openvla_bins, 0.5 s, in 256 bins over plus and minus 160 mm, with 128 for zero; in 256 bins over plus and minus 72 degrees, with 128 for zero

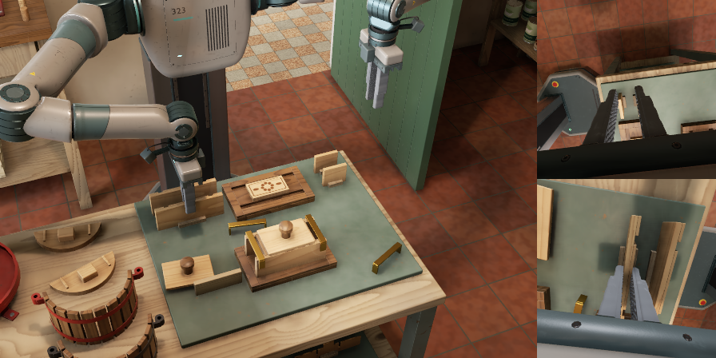R -193 64 1676, 0 74 68, -35 -64 69, 11. L 263 -199 1705, 0 74 67, 37 63 -69, 28. Base. Camera 1247, 0 -74 -68

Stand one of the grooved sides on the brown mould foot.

129 115 116 128 128 128 0 128 128 128 128 128 128 55 128 128 128
